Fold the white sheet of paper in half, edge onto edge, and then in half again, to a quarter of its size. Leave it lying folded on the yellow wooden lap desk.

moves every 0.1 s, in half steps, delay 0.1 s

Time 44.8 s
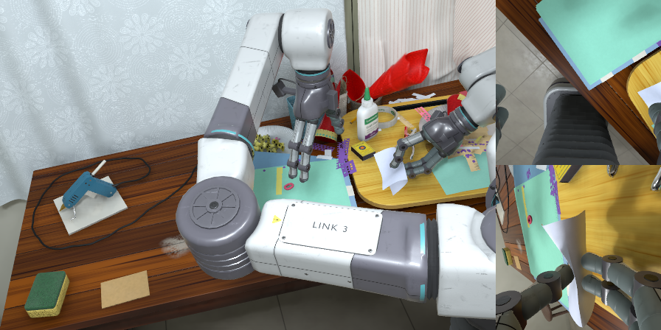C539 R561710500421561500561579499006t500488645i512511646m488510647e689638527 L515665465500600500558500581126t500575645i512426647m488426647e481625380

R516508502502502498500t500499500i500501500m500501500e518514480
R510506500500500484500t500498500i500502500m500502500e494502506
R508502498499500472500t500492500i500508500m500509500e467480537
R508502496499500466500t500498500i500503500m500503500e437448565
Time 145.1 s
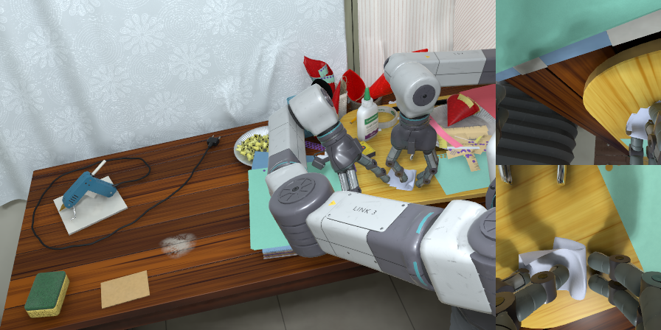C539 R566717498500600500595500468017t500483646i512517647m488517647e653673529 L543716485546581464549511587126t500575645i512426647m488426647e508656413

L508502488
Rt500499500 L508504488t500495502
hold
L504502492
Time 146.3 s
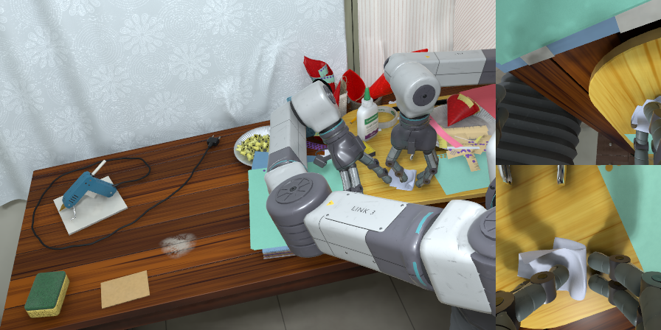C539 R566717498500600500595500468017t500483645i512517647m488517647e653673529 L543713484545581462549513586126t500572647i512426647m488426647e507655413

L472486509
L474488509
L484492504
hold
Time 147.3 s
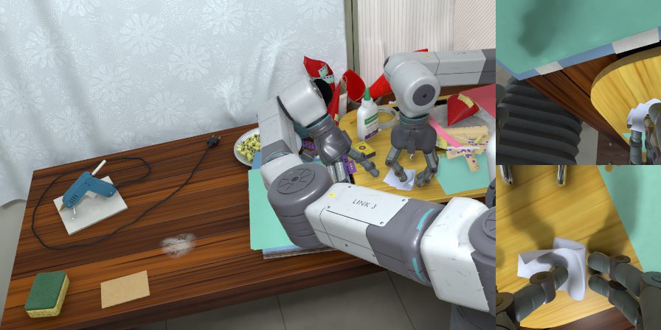C539 R566716498500600500595500468018t500482645i512517647m488517647e653673529 L537711486545581462549513586126t500575645i512426647m488426647e508652415

R504486496t500501500
R506484496
R508482494
R510482494
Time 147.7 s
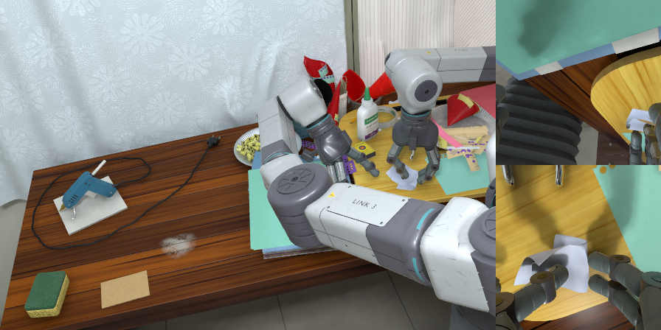C539 R567714498500600500595500468017t500482646i512517647m488517647e653673529 L537711486545581462549513586126t500575645i512426647m488426647e508652415

R512480492e502484510
R514480492e504478514
R514480492e504478512
R512478492
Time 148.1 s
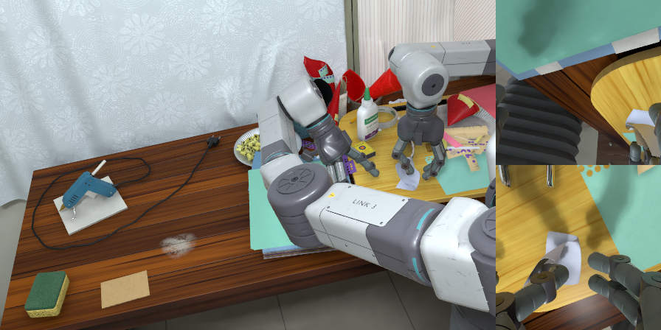C539 R569710496500600501595500468017t500483645i512517647m488517647e654669531 L537711486545581462549513586126t500575645i512426647m488426647e508652415

R510476494
R506474496e496490508
R502476496e492486510
R500484498
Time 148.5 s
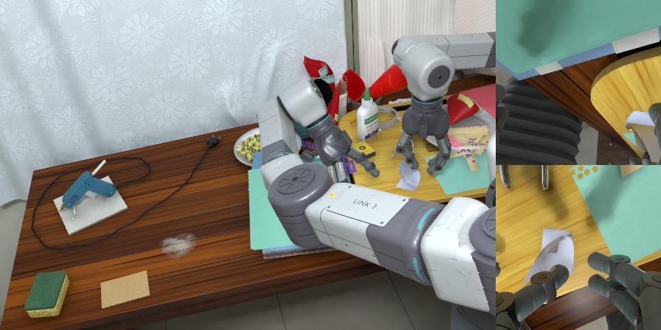C539 R571705496500600500595500468017t500483645i512517647m488517647e655666533 L537711486545581462549513586126t500575645i512426647m488426647e508652415

hold
hold
hold
L510500492
L522504488
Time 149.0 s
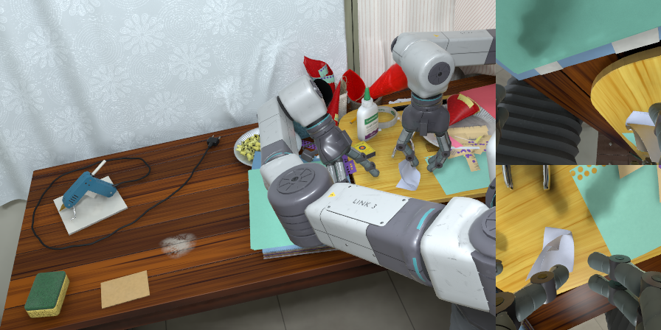C539 R571704496500600500595500468017t500483645i512517647m488517647e654665534 L537711486545581462549513586126t500575645i512426647m488426647e508652415

L532508483
L536510481
L536508483
L534504483
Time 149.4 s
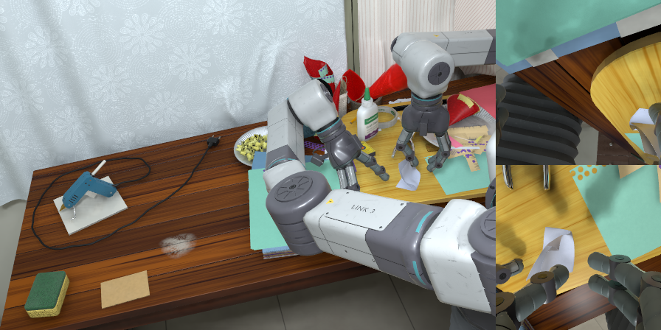C539 R571704496500600500595500468017t500483645i512517647m488517647e654665534 L543713484545581462549513586126t500575645i512426647m488426647e507655413

L528500485
L520500490
L514502494
L508504494
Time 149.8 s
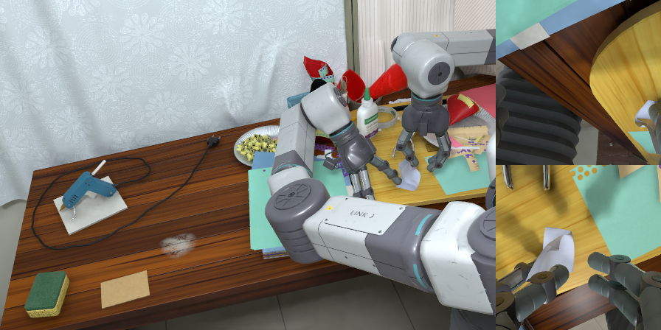C539 R571704496500600500595500468017t500483645i512517647m488517647e654665534 L549714481545581462549513586126t500575645i512426647m488426647e506657411

L504504496
L502504496
hold
hold
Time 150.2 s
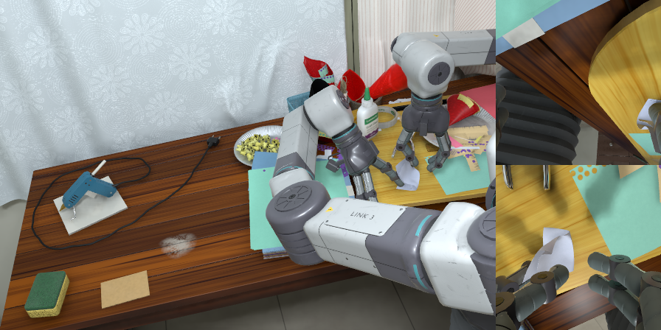C539 R571704496500600500595500468017t500483645i512517647m488517647e654665534 L550715481545581462549513586126t500575645i512426647m488426647e506657411

L500502498
L500504498
L500504498498500502500
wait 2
R500486500500504500500t500497500i500503500m500503500
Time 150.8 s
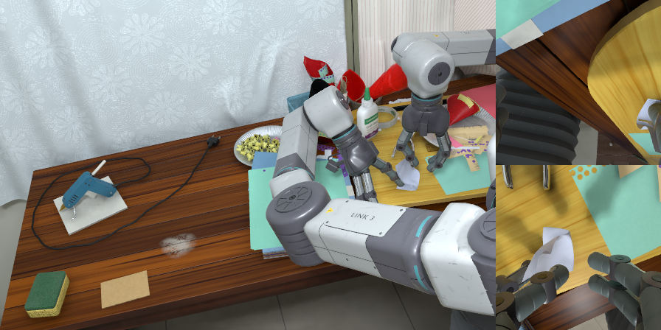C539 R571704496500600500595500468017t500483645i512517647m488517647e654665534 L550715481545581463549512586126t500575645i512426647m488426647e506657411

R498476504500510500500e492486510 Lt500501500
R490476510500516500500t500494500i500505500m500506500e486478514 L502504496
R482480516500522500500t500498500i500502500m500502500e482478514
R476488518500520500500t500496500i500504500m500504500e480492506 Lt500501500
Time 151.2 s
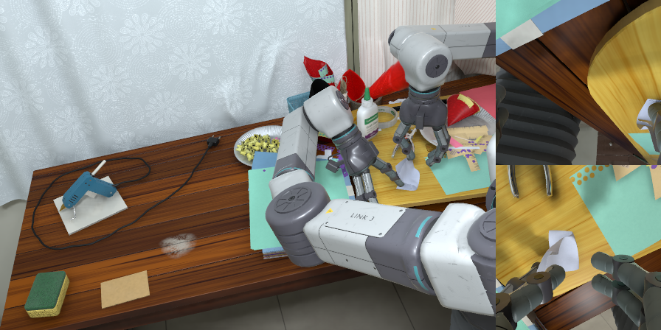C539 R569701498500600500592500460025t500478646i512520647m488521647e653662535 L550715481545581463549512586126t500575646i512426647m488426647e506658411

R474496518500516500500
R474506516500510500500
R478516512
R490524504
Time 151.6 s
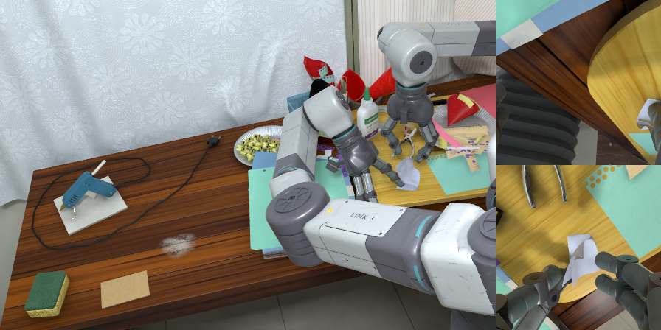C539 R564701502500600500587500451031t500475646i512523647m488523647e649662536 L550715481545581463549512586126t500575646i512426647m488426647e506657411

R504528498
R514530494
R516530492
R516530490 Lt500502499
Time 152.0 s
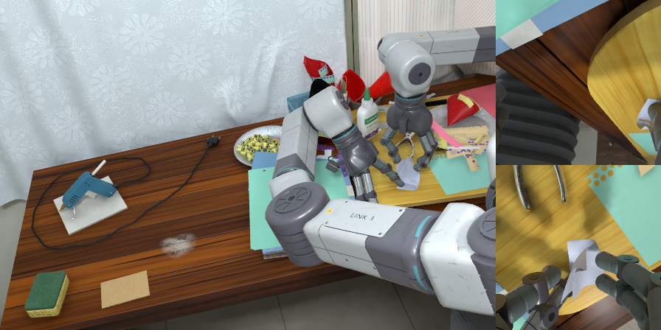C539 R565708502500600500587500451031t500475646i512524647m488524647e650663535 L550715481545581463549512586126t500575646i512426647m488426647e506657411

R516526490
R514522490
R510514494
R506506496
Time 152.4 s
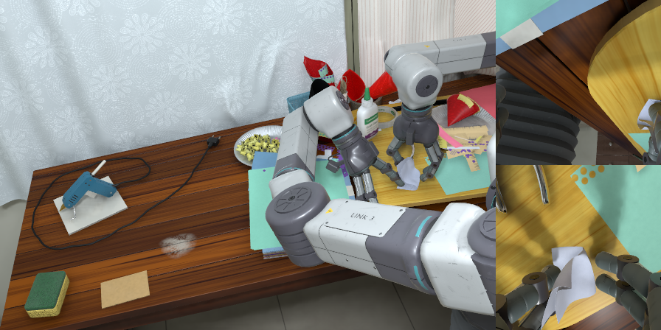C539 R568714500500600500587500451031t500475646i512524647m488524647e654663534 L550715481545581463549512586126t500575646i512426647m488426647e506658411

hold
hold
R502498496498500498500
R506500496496500494500
R508500494496500492500
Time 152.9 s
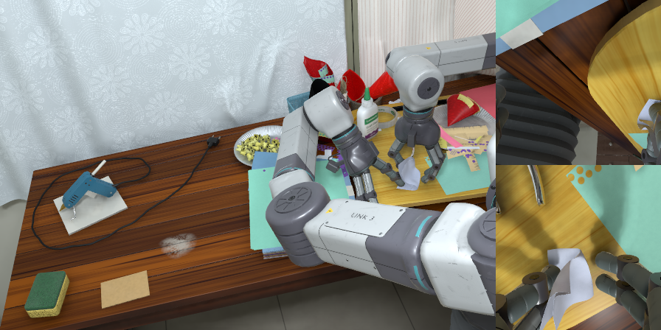C539 R568714500501600499587499451031t500475646i512524647m488524647e655663534 L550715481545581463549512586126t500575645i512426647m488426647e506657411

R510496494496500492500 Lt500501499
R512494492496500492500
R512492492496500492500
R512494492496500492500
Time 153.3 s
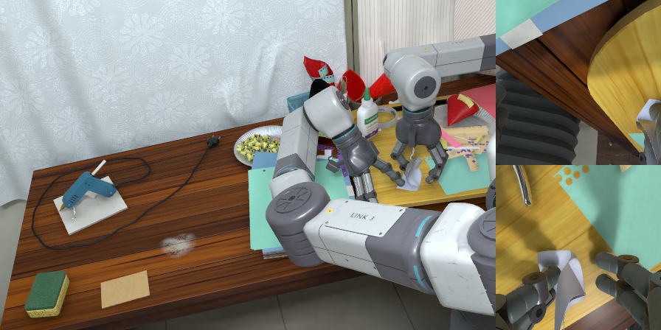C539 R571714499507600496587492451031t500475646i512524647m488524647e654664534 L550715481545581463549512586126t500576645i512426647m488426647e506658411

R512496492 Lt500500501
R510498492498500496500
R510500494498500496500
hold
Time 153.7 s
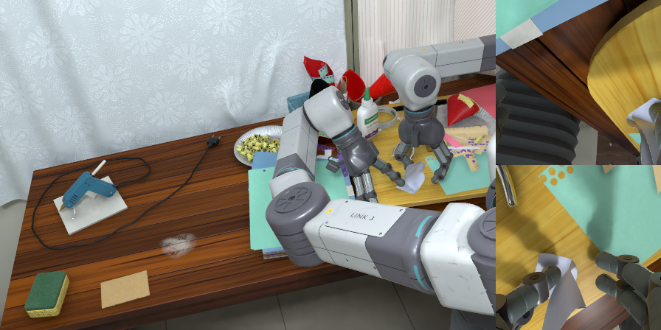C539 R573714497511599494586487451031t500475646i512524647m488524647e654664534 L550715481545581463549512586126t500575646i512426647m488426647e506657411

hold
Lt500500499
hold
R500496496500502500500
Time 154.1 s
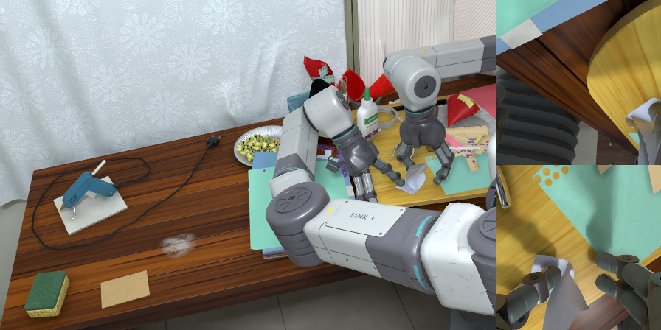C539 R574714497512599493586486451031t500475646i512524647m488524647e654664534 L550715481545581463549512586126t500575645i512426647m488426647e506657411

R500500496502510500500
R498504494502518502500
R500506492502522504500
R500504492504524504500
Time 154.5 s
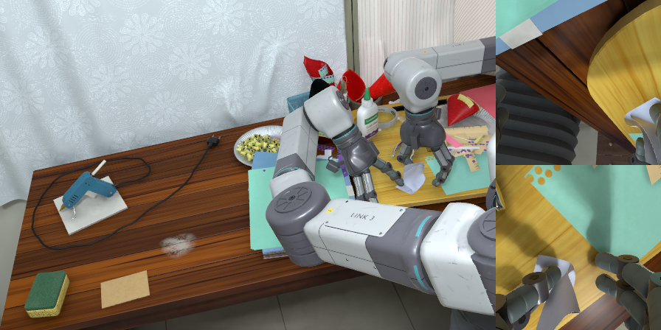C539 R573715496510599493582487444031t500475646i512524647m488524647e654665534 L550716481545581463549512586126t500576645i512426647m488426647e506658411

R500504492504524504500 Lt500499501
R500502492502522504500
R500502494502514502500
R500502496
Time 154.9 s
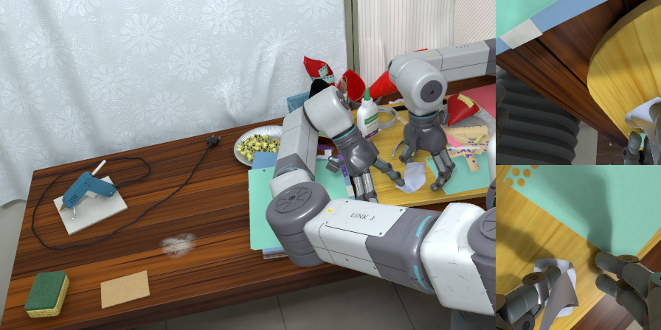C539 R573716495506600493571491431031t500475646i512524647m488524647e656665533 L550715481545581463549512586126t500575645i512426647m488426647e506657411

R502502498
hold
Rt500499500
hold
R500500498
R498496500494500494500
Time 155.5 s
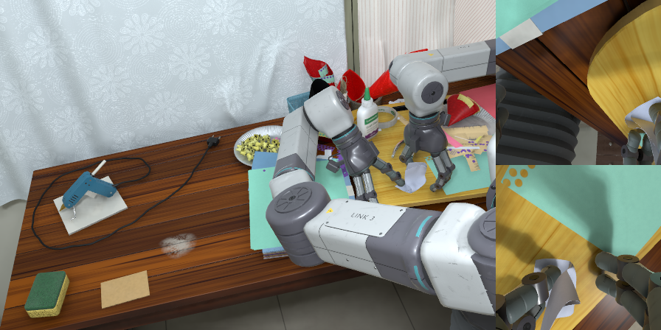C539 R573717495506600494571492430031t500475645i512524647m488524647e656665533 L550715481545581463549512586126t500575645i512426647m488426647e506657411

R496492502488502488500t500499501 Lt500499500
R492492504482506482500
R490490506478508478500e466508503
R488492504478508478500e464498509 Lt500498501
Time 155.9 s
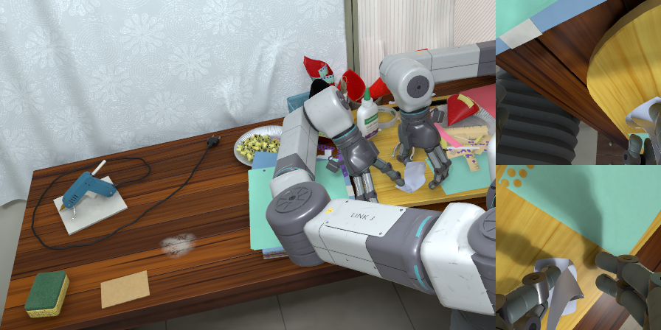C539 R572716496516597483567477429031t500475646i512524647m488524647e653667533 L550715481545581463549512586126t500575645i512426647m488426647e506658411

R488494502480508482500e466494509
R488494496488510488500e474496507
R488496492494510494500e480498504
R488498490498508498500
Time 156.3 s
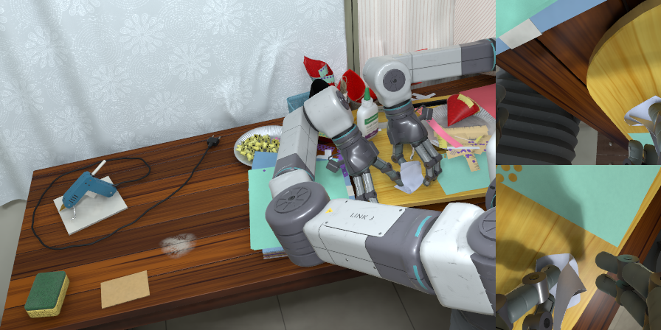C539 R570714496525592470558461429032t500475646i512524647m488524647e647666534 L550715481546581463549512586126t500575645i512426647m488426647e506658411

R490498490
R494498494
hold
Rt500500499
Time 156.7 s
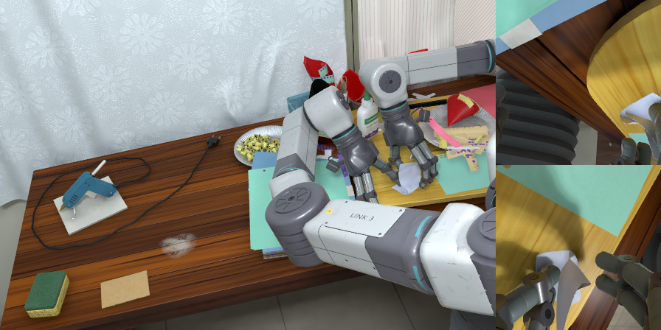C539 R568715494524592469556461428031t500475645i512524647m488524647e645667534 L550715481545581463549512586126t500575645i512426647m488426647e506658411

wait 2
R500500498502504502500
R500502496504506504500t500500501
R502502494512506510500 L500504496
R504504492518504514500
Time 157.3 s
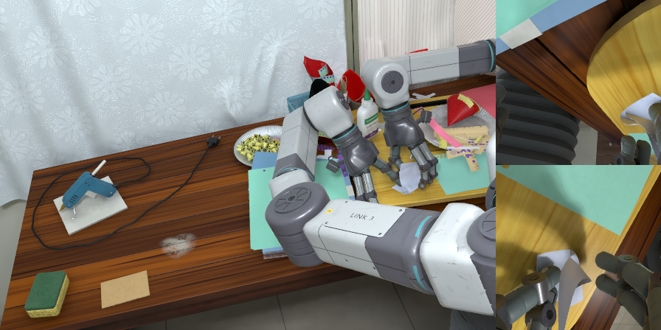C539 R567715494521593471555464425030t500476645i512524647m488524647e645667534 L550715481545581463549512586126t500575645i512426647m488426647e506658411

R504504490522504516500
R504506490522504516500t500498501
R504506492520502514500
R504506494518502512500t500497501
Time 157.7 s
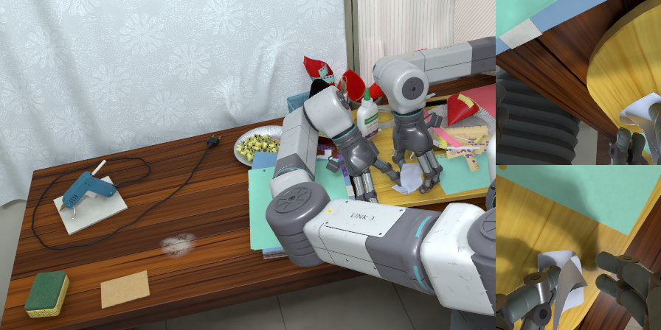C539 R568716493509599486556483419030t500477645i512524647m488524647e649664535 L550715481545581463549512586126t500575645i512426647m488426647e506658411

R502504496512500508500
R502502496
Rt500496501
hold
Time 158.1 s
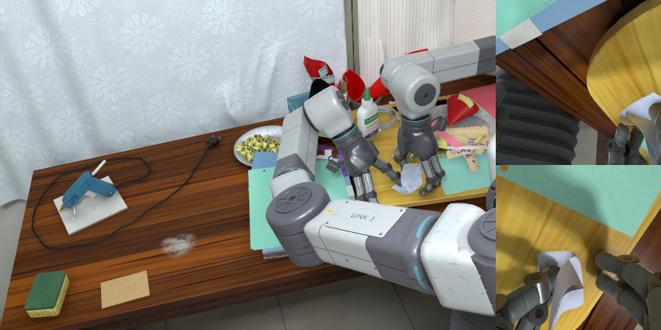C539 R568717493505600493557492418030t500476645i512524647m488524647e651664535 L550715481545581463549512586126t500575645i512426647m488426647e506658411

L500502496t500497501i500503500m500503500
Rt500496501 L500498498t500494502i500504501m500504501
L500492500t500487504i500509503m500509503
Rt500495501 L498492502t500474506i500518505m500518505
L496492504t500473504i500520504m500520504
L496494504t500471502i500522503m500522503
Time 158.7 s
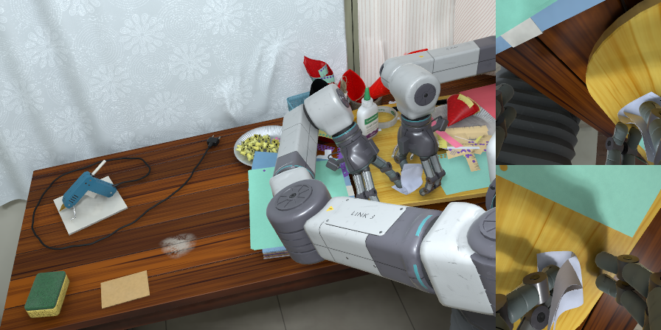C539 R568717493505600493557492418031t500476645i512524647m488524647e651664535 L550715482545581462549513586111t500563649i512436649m488436649e507657412

L496496504t500480499i500516501m500516501
L496498506t500486497i500512499m500512499
L498498504t500526494i500480494m500480494
L502498504t500525496i500478495m500478495
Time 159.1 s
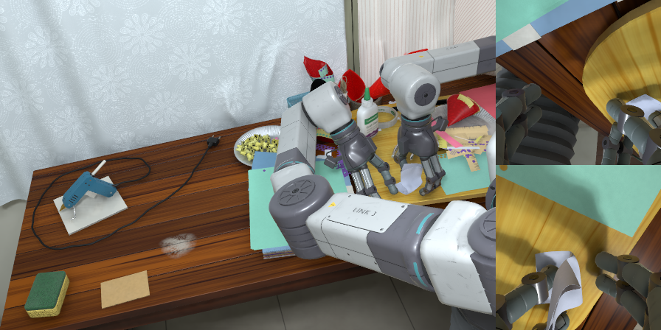C539 R568716493505600493557492418032t500475645i512524647m488524647e651664535 L549714483545581462549514586059t500534650i512458652m488458652e508656413

L504498502t500510497i500502496m500502496
L504498502t500496498i500508498m500508498
L502498502t500500499i500496499m500496499
L502498504t500505499i500493499m500493499
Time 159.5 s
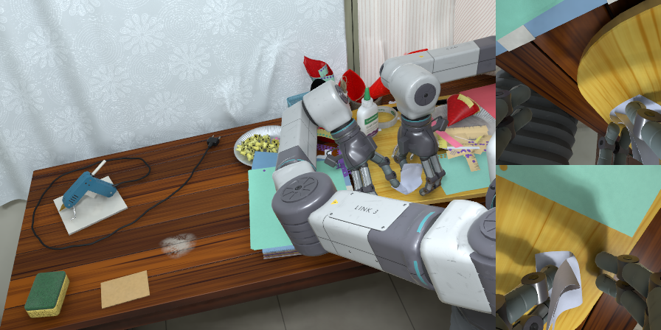C539 R568716493505600493557492418032t500475645i512524647m488524647e651664535 L549714484545581462549514586084t500551646i512451647m488451647e509656414

L504498504t500503499i500498499m500498499
L504498502
L504498500t500496500i500502500m500502500
L506498500i500501500m500501500
